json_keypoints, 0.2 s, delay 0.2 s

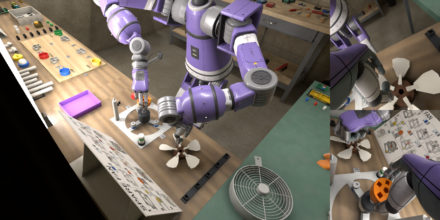R 421 45 130, -1 1 -100, 69 72 0, 51, tips 15 13 124, 24 78 125, 6 79 125, -10 42 56. L 409 267 63, 12 8 -99, 98 13 13, 9, tips 18 -29 106, 18 -64 108, 6 -43 75, -10 -40 67. Base. Camera 841 567 727, -52 -49 -70, -72 70 4
{"right": {"points": [422.1, 43.8, 250.3, 396.8, 19.5, 130.1, 445.8, 71.0, 130.4], "thumb": [15.4, 12.6, 124.4], "index": [23.8, 78.2, 125.2], "middle": [6.2, 79.1, 125.1], "ring": [-10.3, 42.0, 55.9]}, "left": {"points": [393.9, 256.8, 181.9, 423.0, 268.7, 65.2, 394.2, 264.9, 61.3], "thumb": [17.7, -29.4, 106.2], "index": [18.0, -64.2, 107.8], "middle": [6.3, -43.3, 74.6], "ring": [-10.0, -40.2, 66.5]}, "base": [0.0, 0.0, 0.000]}

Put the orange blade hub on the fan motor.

{"right": {"points": [421.8, 43.7, 250.2, 401.8, 24.8, 130.0, 440.6, 65.7, 130.4], "thumb": [16.5, 35.3, 120.5], "index": [22.5, 65.7, 123.2], "middle": [6.1, 67.4, 122.3], "ring": [-10.3, 42.0, 55.8]}, "left": {"points": [398.2, 250.3, 181.2, 423.1, 263.2, 63.6, 394.0, 268.5, 61.8], "thumb": [17.7, -29.2, 106.3], "index": [18.0, -64.4, 107.9], "middle": [6.3, -43.4, 74.8], "ring": [-10.0, -40.2, 66.7]}, "base": [-0.2, 0.0, 0.000]}
